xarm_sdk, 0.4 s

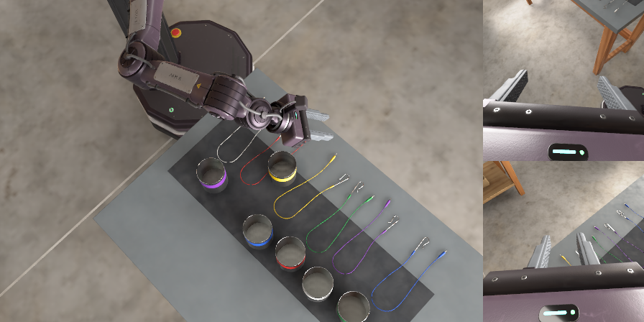R 495 -667 1111, 77 10 -63, 14 -99 1, 40. L 482 22 1148, 22 -70 -68, -97 -9 -23, 110. Camera 420 -1216 2330, -9 36 -93, 100 1 -10
right.set_servo_cartesian([495.0, -667.5, 1111.5, 179.5, -50.7, 8.3])
right.set_gripper_position(310)
left.set_servo_cartesian([482.4, 21.9, 1147.8, -161.5, -44.5, -97.9])
left.set_gripper_position(850)

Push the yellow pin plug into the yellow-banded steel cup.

right.set_servo_cartesian([506.8, -662.6, 1012.5, 179.6, -42.1, 19.8])
left.set_servo_cartesian([482.4, 22.0, 1147.8, -161.5, -44.5, -97.9])
